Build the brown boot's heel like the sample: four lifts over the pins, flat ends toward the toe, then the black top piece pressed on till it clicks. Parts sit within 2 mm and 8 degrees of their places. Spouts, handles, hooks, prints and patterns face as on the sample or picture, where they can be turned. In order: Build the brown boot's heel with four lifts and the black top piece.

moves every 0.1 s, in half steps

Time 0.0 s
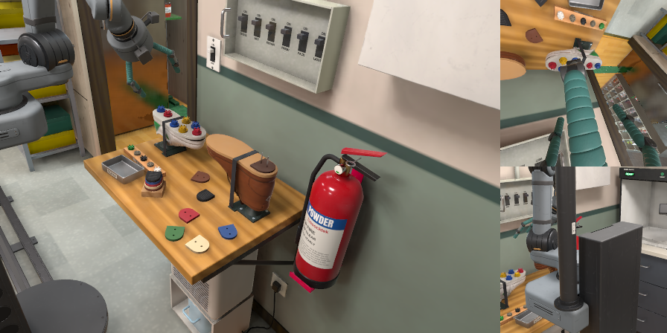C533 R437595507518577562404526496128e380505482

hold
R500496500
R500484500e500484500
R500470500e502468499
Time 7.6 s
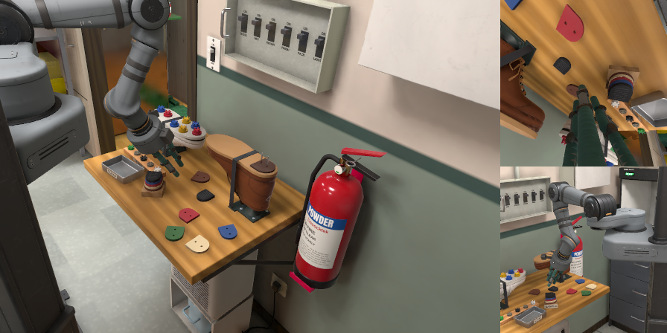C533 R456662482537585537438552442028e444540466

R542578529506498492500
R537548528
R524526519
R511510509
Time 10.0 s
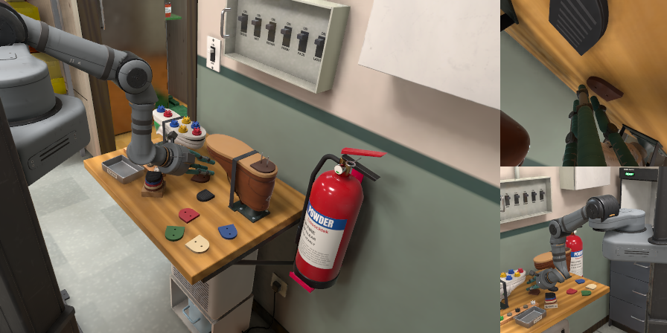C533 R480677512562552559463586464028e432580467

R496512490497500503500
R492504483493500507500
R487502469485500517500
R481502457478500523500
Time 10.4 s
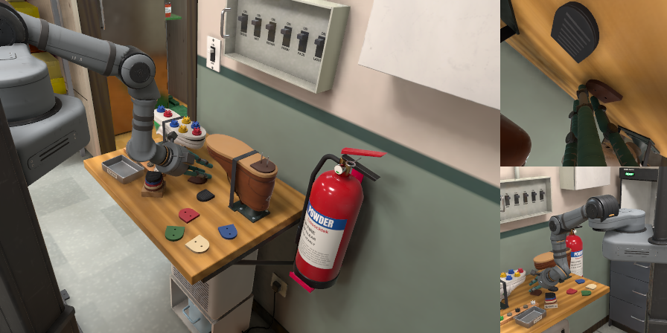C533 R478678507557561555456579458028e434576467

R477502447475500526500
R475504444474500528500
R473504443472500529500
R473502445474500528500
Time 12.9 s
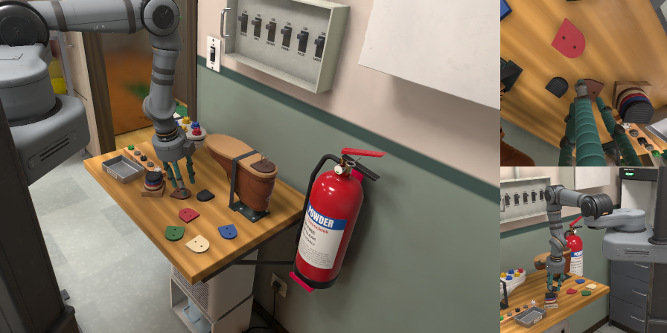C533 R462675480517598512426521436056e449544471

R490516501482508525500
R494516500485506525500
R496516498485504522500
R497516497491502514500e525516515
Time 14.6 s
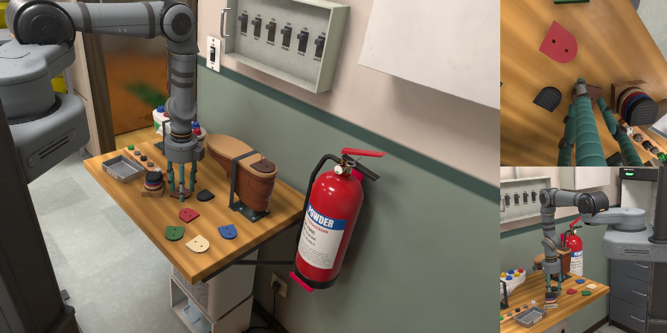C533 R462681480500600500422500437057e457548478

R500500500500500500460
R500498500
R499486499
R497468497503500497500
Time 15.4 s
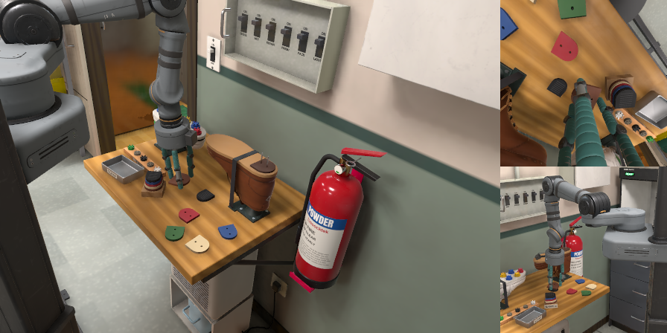C533 R461662477511599508420514441056e452531472

R535388475494518511500
R550396475492518515500
R566404474495518510500e508418451
R579412472499518501500
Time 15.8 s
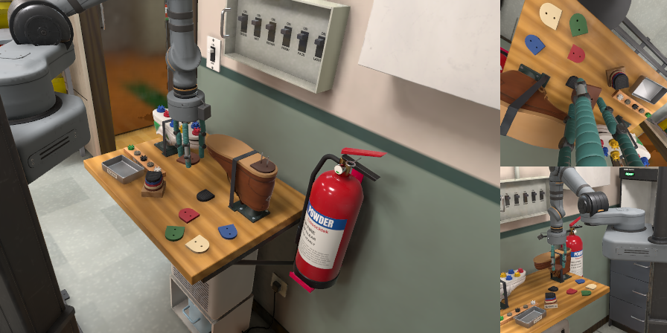C533 R471640472505600503413506452056e454509463

R591422471505520490500
R603432472507520485500
R612444476508518482500
R618454476506518486500
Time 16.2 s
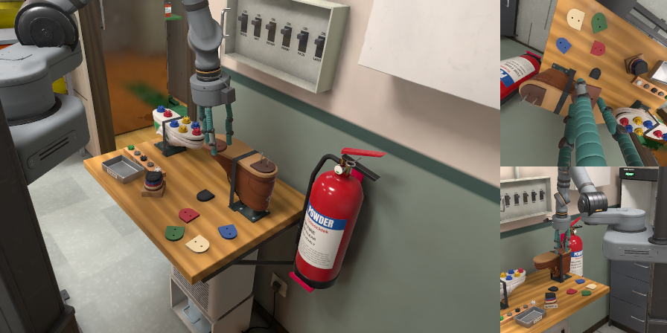C533 R492625466515599506408516464056e455500452

R615468479500518503500
R611478483494516520500
R597490486494510525500
R578498489495506521500
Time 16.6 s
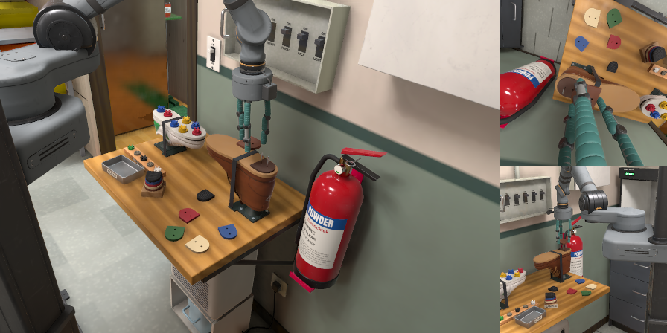C533 R515620461505600501403505475056e471505448

R548500493498504513500
R524498496
R510498502
R506500503
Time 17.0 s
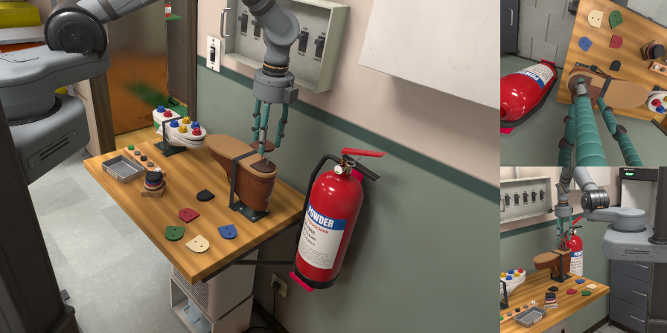C533 R523619460500600500403500477056e479509447

hold
hold
hold
hold
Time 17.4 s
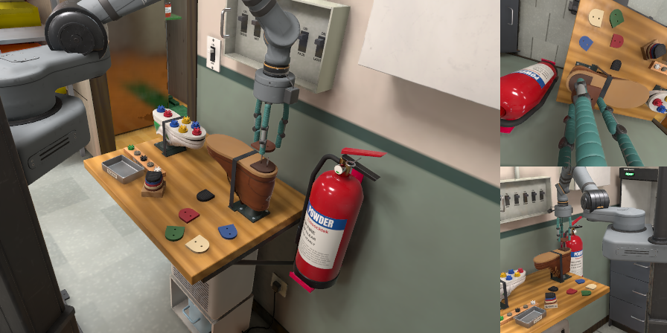C533 R523620460500600500403500477056e479510447

R500500500
hold
hold
R504510496
R507520490
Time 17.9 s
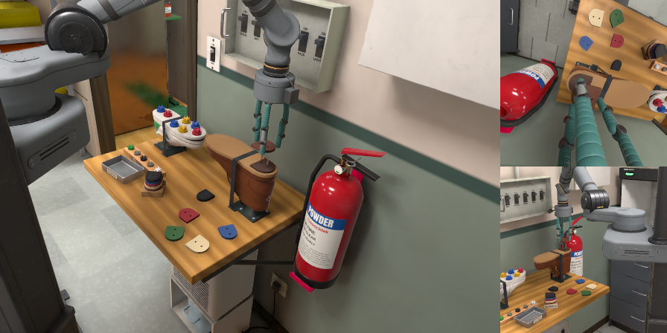C533 R523620460500600500403500477056e479510447

R507524493
R504522496
R501518499
R501514499
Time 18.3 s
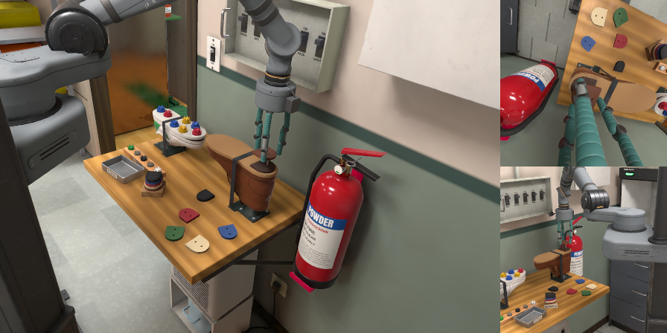C533 R524625459500600500403500477056e481513447

R500508500
hold
hold
hold
R499508499
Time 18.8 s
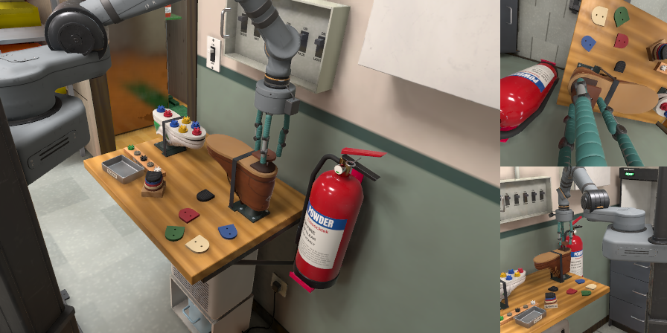C533 R524626459500600500403500477056e482514447

R500520500
R500530500
R500532500
R500526500
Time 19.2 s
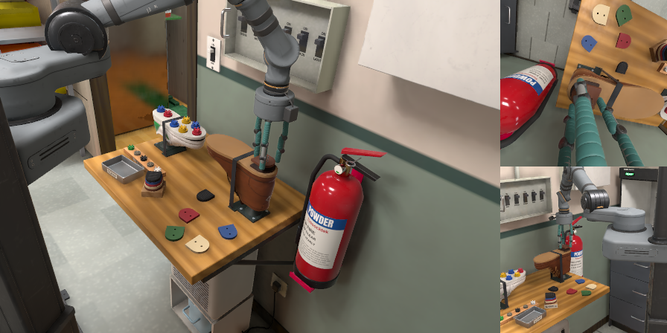C533 R524632459500600500403500476056e483518447

R500516500
hold
hold
R500502500500500500510
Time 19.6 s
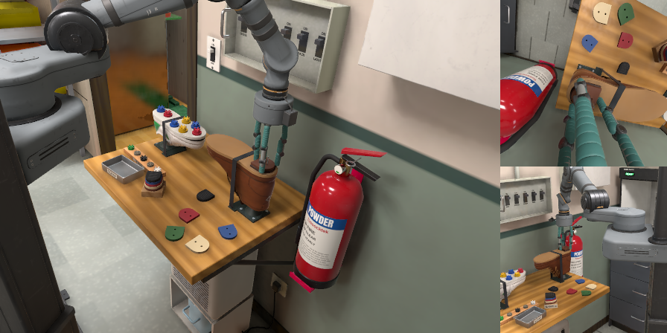C533 R524634459500600500403500476056e484519448

hold
hold
hold
hold
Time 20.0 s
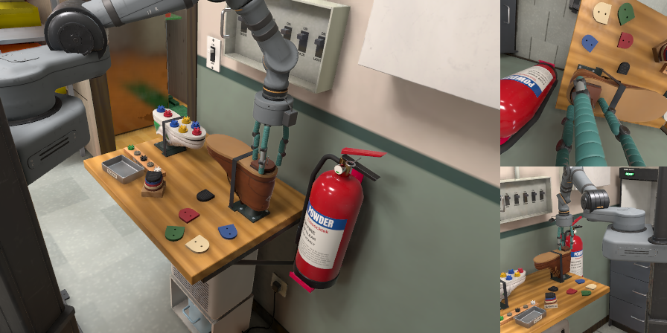C533 R524634459500600500403500476066e484519448

hold
R500484500500500500504
R500466500
R499444499500492497500
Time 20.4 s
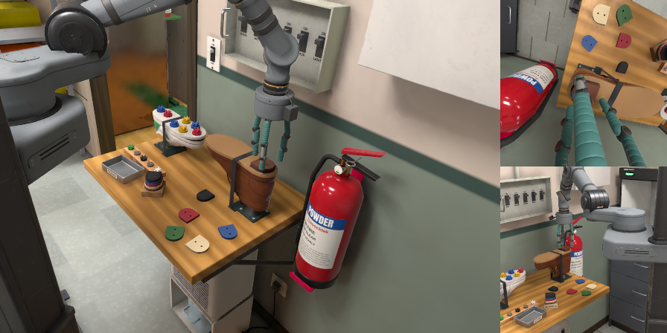C533 R524629459500600500403500476070e483517447

R492434491502480493500
R474444475503466483500
R454470458501452475500
R434500442494436473500
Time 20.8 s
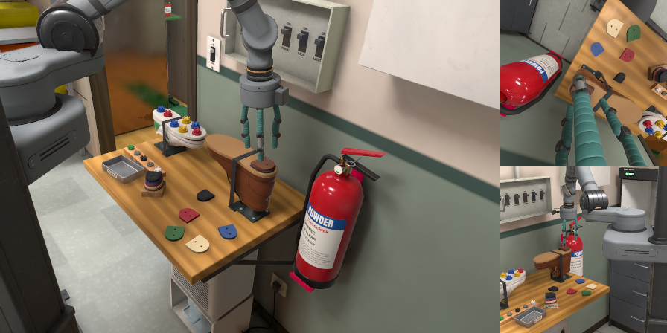C533 R517620452515599503415514448070e472503443

R421524431489424480500
R424548434486420500500
R432566440482420519500
R435582446484418526500
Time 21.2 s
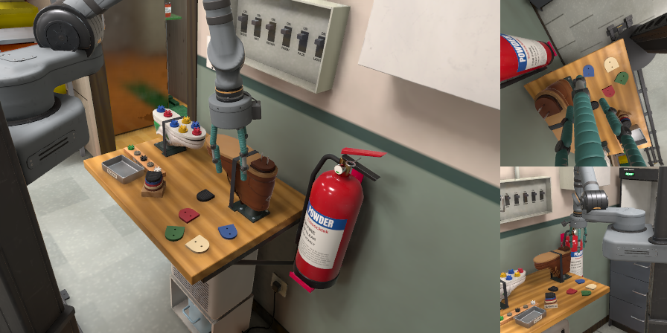C533 R501631439510599502459506409070e471501437

R435590446488414525500
R431596444494410517500
R435598446497410508500
R445600453500414503500e546594459
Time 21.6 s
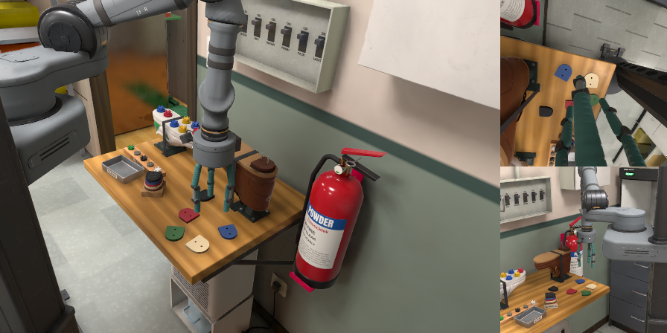C533 R488652428499600500524501403070e484517430

R454600461499422499500
R468598472499442499500
R486592485499466499500
R496574498500484500500
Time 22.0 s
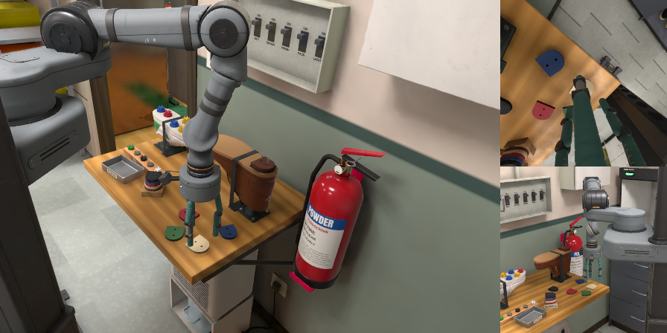C533 R482673423500600501558500418070e493539423

R499554501
R500538500
R500528500
R500516500
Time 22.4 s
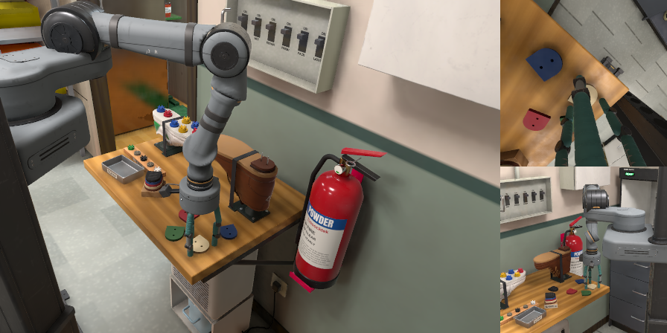C533 R482681424500600501558501419070e494549423

hold
hold
R500498500500500500460
R500500500500500500460
R503500500500500500460
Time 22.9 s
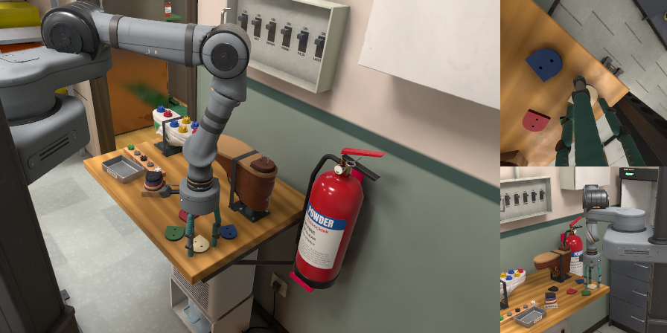C533 R482681424500600501558501419065e494549423

R503500500500500500460
R501500499500500500460
R500500500500500500460
R500500500500500500460
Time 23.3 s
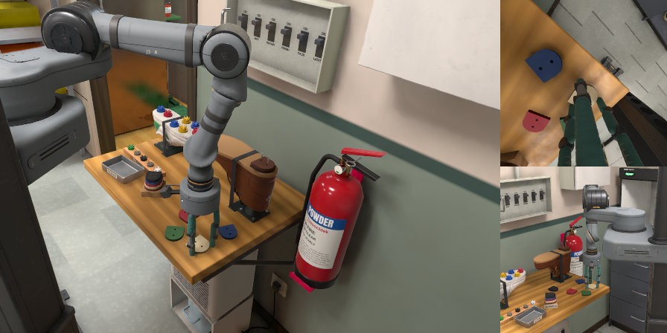C533 R482681423500600501558501419055e494549423

R500500500500500500460
hold
hold
hold
R500490500499500499500
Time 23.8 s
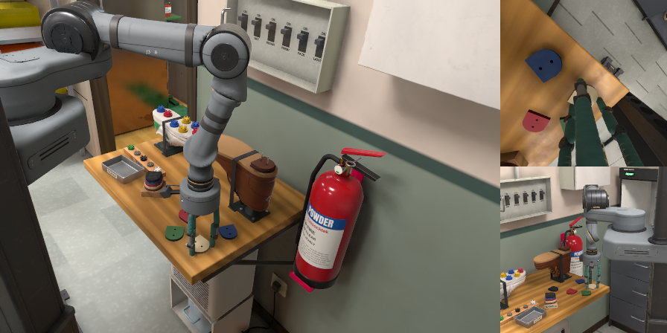C533 R482681423500600500558500419055e494549423

R500476500
R504452504499500496500
R511426509500502494500
R524408519
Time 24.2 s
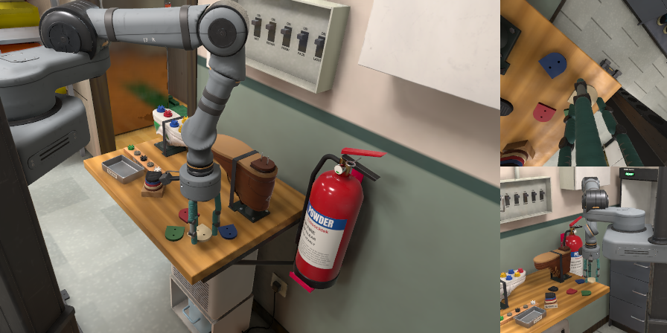C533 R484668425503600500557498418055e492539425

R537402534501504504500
R547400544501506504500
R551400545501506501500
R554402545502506493500
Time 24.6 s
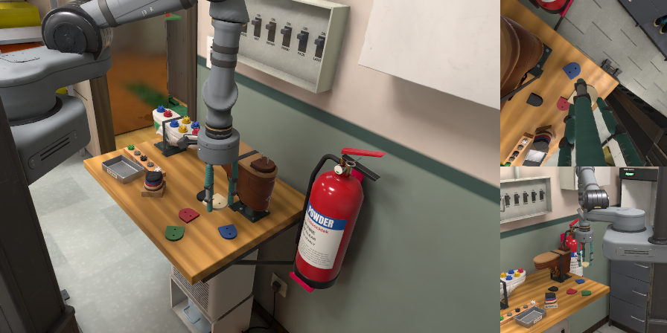C533 R494647433502600500555499416055e486517433

R558404547503506486500
R562410554506506480500e460428524
R570418560508504476500
R577434564505504487500
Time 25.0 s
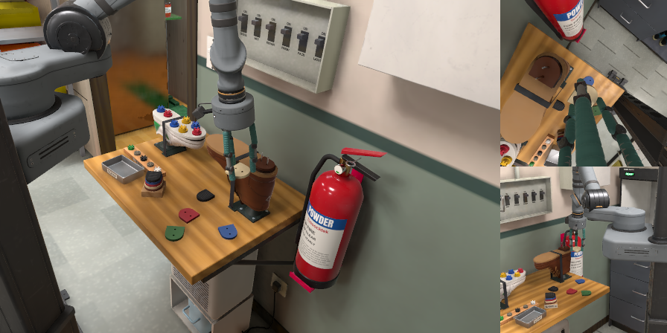C533 R507628444517599503550495414055e476501438

R577448570501504510500
R569466567497504523500
R559484557496502525500
R541494538500500517500
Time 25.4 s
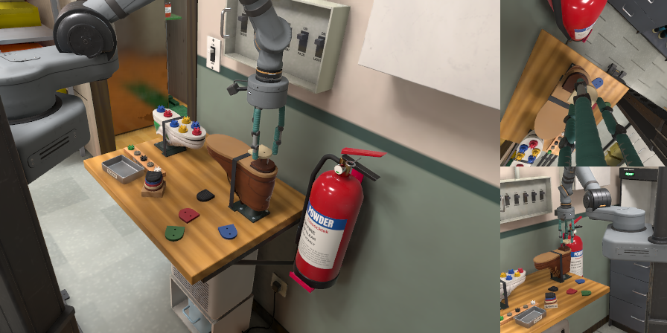C533 R522622457501600499549499413055e480504444

R521498522501500507500
R507498510
R503500506
R504502502
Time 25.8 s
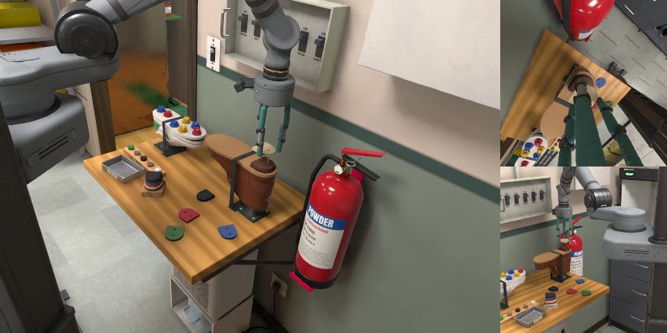C533 R524622459500600500549500413055e483507445

hold
R501500499
hold
hold
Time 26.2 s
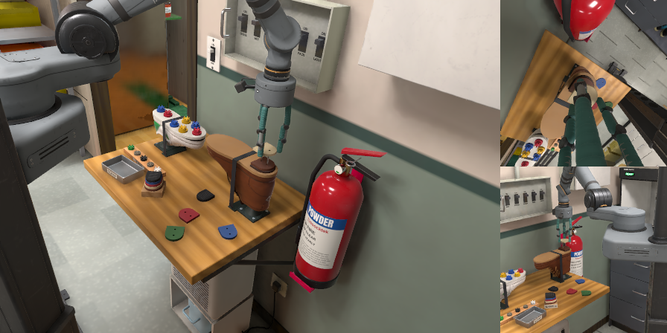C533 R524622459500600500549500413055e483508445

hold
hold
R500508500
R499516501500502500500
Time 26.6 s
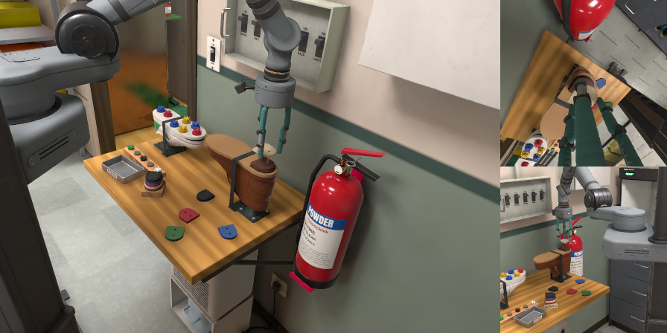C533 R524623459500600500549500413055e484508445

R500518503
R501518501
R500526500
R499532499
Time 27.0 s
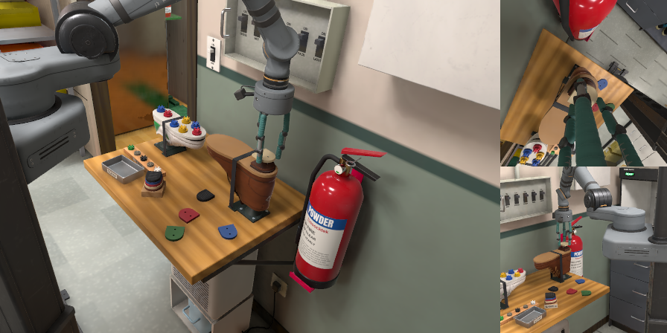C533 R524628459500600500548500412055e485511446

R500530500
R500524500
R500512500
hold
R500502500
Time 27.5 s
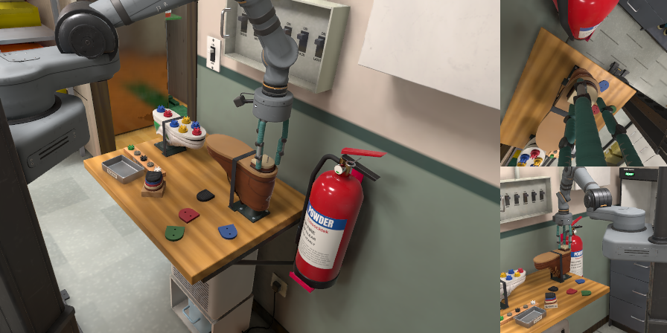C533 R524632459500600500548500412055e487514446

hold
R500502500500500500510
hold
hold
hold
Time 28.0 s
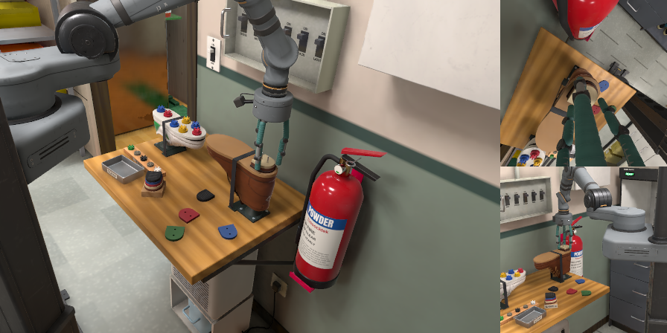C533 R524632459500600500548500412065e487514447

hold
hold
R500486500500500500504
R500468500
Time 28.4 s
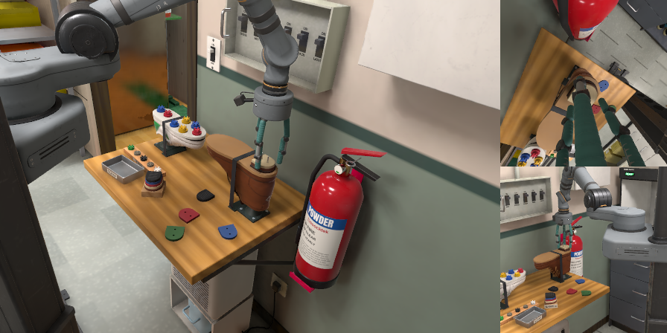C533 R524630459500600500548500412069e486514446

R494448500502502496500
R484440498503508492500
R459454495508516482500
R432478492509524475500
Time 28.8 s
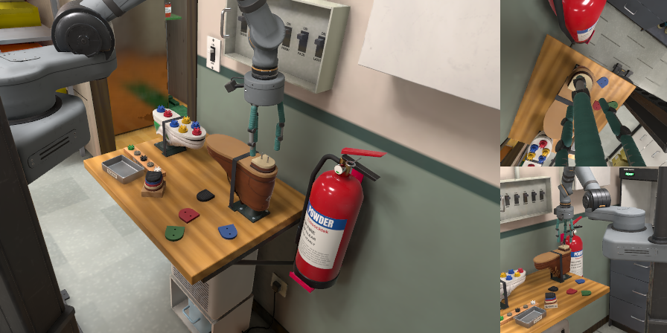C533 R518620458510599504540500409069e477502445

R408506490511532476500
R397532490509538486500
R398558489504540507500
R404578489498540524500e508546523
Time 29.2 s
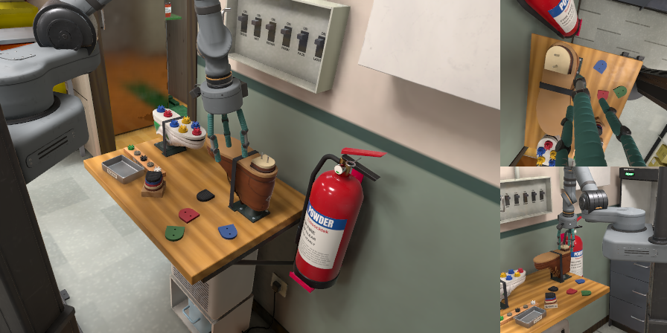C533 R496628457516599505513503401069e466499447

R414590488496542528500e518564527
R415594489495542524500
R417596491497542517500
R424596489497542511500e523588525
